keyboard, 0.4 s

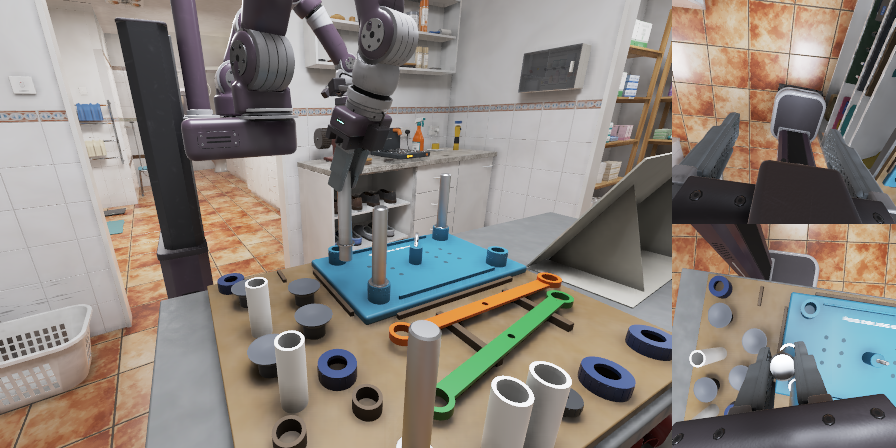R 10 106 547, -28 92 27, 71 1 71, 24. L 38 55 1195, 0 100 0, 43 0 -90, 94. Base. Camera 1192, -1 32 95, 100 2 0

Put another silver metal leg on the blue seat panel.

R> d5 r3 w64 i1 e2 j1 x24
